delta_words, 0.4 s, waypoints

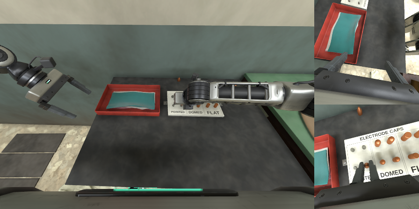R 129 410 335, 1 86 52, 100 0 -3, 15. L -296 313 254, 57 82 -3, -6 0 -100, 109. Base. Head 0 52. Camera 459, 0 79 61, 100 0 0

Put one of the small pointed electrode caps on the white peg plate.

R down 7 close 15 L right 0 E500499
